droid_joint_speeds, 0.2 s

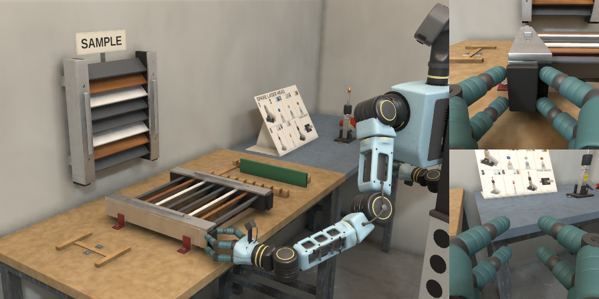R joints 14 63 -88 121 103 80 31, 383 -225 47, 100 1 0, 1 -100 0, 26, tips 18 -21 131, 19 21 131, -19 21 131, -19 -21 131. L joints -25 14 81 67 125 -62 -14, 170 713 45, 91 42 1, 42 -91 0, 31, tips 19 22 130, 19 -25 130, -19 -24 131, -19 21 130. Torso joints 701. Base. Camera -914 1355 694, 81 -50 -29, -52 -85 1

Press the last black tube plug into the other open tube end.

[-0.01, 0.01, 0.00, 0.00, -0.01, 0.01, 0.01, 0.77, 0.000, 0.000, 0.000, 0.000, 0.000, 0.000, 0.000, 0.000, 0.000, 0.000, 0.000, 0.000, -0.10, -0.08, 0.08, 0.05, 0.04, -0.10, 0.03, 0.72, 0.000, 0.000, 0.000, 0.000, 0.000, 0.000, 0.000, 0.000, 0.000, 0.000, 0.006, 0.000, 0.000, 0.000, 0.000, 0.00]
